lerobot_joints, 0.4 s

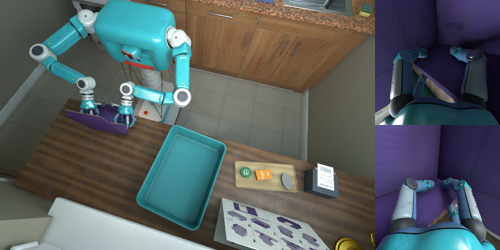R joints 78 48 -78 112 34 -71 127, 562 -125 38, 71 11 -70, 61 -60 52, 15, tips 0 -17 121, 15 0 121, 0 11 120, -9 0 120. L joints 65 32 -61 112 23 -94 124, 538 83 47, 73 -1 -69, -50 -70 -51, 61, tips 0 40 123, 33 0 123, 0 -34 123, -34 0 123. Torso joints 305. Base. Camera 851 541 991, -40 -11 -91, -27 96 1
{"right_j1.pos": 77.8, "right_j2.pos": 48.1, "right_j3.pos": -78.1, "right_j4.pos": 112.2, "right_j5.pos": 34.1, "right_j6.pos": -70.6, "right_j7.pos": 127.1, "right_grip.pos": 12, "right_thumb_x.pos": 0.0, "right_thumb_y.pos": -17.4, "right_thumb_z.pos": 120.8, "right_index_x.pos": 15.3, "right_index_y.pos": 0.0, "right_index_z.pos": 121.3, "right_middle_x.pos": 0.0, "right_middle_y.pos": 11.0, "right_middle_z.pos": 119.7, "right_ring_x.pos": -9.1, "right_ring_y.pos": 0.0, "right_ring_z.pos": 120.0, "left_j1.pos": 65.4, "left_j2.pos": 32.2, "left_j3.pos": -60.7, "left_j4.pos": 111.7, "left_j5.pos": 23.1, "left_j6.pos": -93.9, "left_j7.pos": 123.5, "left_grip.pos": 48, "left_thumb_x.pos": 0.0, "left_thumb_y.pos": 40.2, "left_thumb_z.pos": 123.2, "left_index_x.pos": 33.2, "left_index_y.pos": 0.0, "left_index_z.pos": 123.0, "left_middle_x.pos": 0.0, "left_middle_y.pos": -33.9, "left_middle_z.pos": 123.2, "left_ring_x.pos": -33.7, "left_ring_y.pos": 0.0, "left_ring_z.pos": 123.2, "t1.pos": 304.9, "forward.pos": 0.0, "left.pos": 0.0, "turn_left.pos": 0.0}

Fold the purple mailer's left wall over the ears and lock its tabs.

{"right_j1.pos": 77.3, "right_j2.pos": 47.9, "right_j3.pos": -78.6, "right_j4.pos": 111.6, "right_j5.pos": 34.2, "right_j6.pos": -70.1, "right_j7.pos": 126.8, "right_grip.pos": 0, "right_thumb_x.pos": 0.0, "right_thumb_y.pos": -15.1, "right_thumb_z.pos": 120.0, "right_index_x.pos": 8.3, "right_index_y.pos": 0.0, "right_index_z.pos": 118.4, "right_middle_x.pos": 0.0, "right_middle_y.pos": 7.5, "right_middle_z.pos": 118.7, "right_ring_x.pos": -6.1, "right_ring_y.pos": 0.0, "right_ring_z.pos": 118.9, "left_j1.pos": 65.5, "left_j2.pos": 32.1, "left_j3.pos": -60.7, "left_j4.pos": 111.4, "left_j5.pos": 23.2, "left_j6.pos": -93.8, "left_j7.pos": 123.4, "left_grip.pos": 37, "left_thumb_x.pos": 0.0, "left_thumb_y.pos": 33.0, "left_thumb_z.pos": 123.4, "left_index_x.pos": 25.4, "left_index_y.pos": 0.0, "left_index_z.pos": 123.0, "left_middle_x.pos": 0.0, "left_middle_y.pos": -26.1, "left_middle_z.pos": 123.2, "left_ring_x.pos": -25.9, "left_ring_y.pos": 0.0, "left_ring_z.pos": 123.1, "t1.pos": 304.6, "forward.pos": 0.0, "left.pos": 0.0, "turn_left.pos": 0.0}
